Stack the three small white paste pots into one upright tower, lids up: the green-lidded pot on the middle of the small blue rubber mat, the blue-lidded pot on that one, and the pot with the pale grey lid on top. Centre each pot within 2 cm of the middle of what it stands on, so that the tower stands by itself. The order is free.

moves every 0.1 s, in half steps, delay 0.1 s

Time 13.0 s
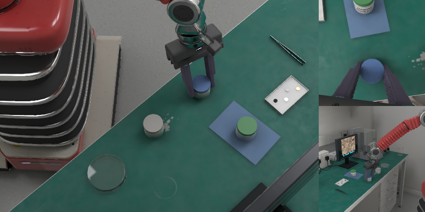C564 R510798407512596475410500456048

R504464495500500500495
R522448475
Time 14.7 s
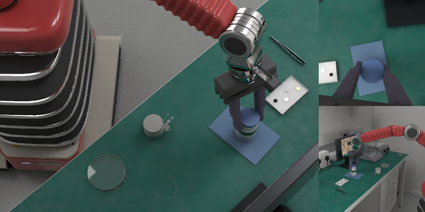C564 R537784377512596475410500456047

R500506500
R500508500
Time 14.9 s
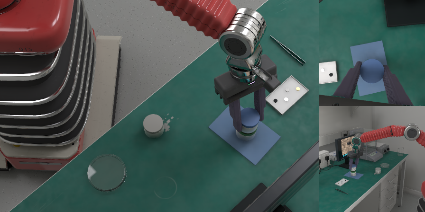C564 R537785377512596475410500456047

R499506502
R498504501
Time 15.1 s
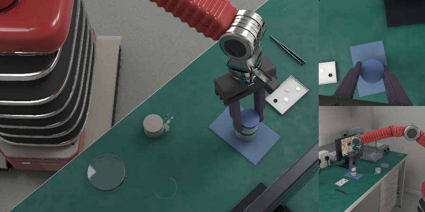C564 R537786377512596475410500456047

R500500500
R500498500
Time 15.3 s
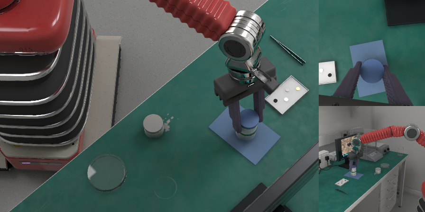C564 R537786377512596475410500456047

hold
hold
hold
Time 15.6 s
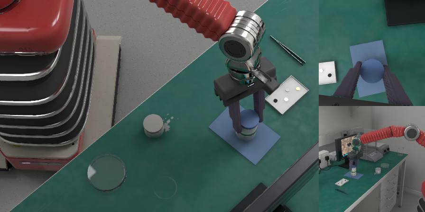C564 R537786377512596475410500456047

R500500500
R500502500
R500498500
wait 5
R500498500500500500514
hold
hold
hold
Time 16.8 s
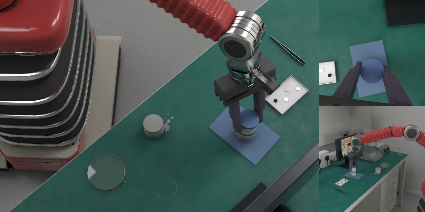C564 R537786377512596475410500456049

hold
hold
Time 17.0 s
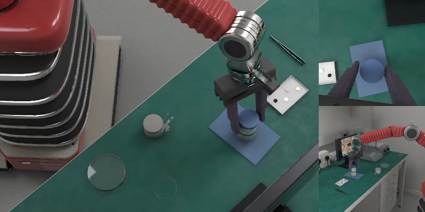C564 R537786377512596475410500456061

hold
hold
R499484502500500500516
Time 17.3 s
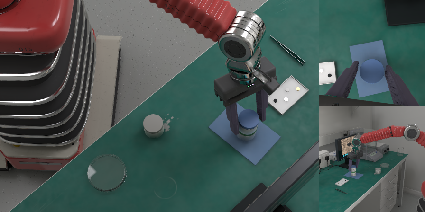C564 R537786377512596475410500456061

R498466501
R493440502
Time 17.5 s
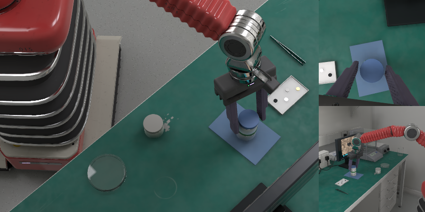C564 R536783377512596475410500456061

R483424501
R456428507
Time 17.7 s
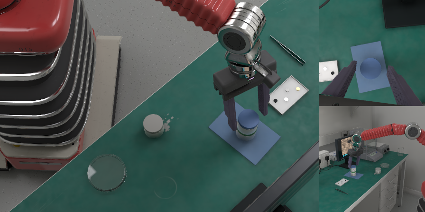C564 R535775377512596475410500456078

R428444511
R410464514
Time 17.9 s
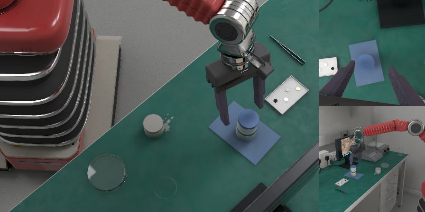C564 R527769378513596475410500456077

R404482514
R399494515
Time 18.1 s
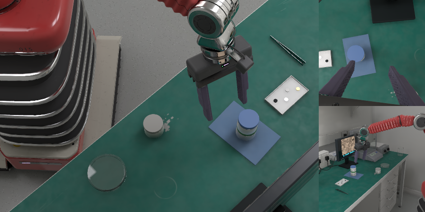C564 R517767379513596475410500456077

R399504515
R402512514
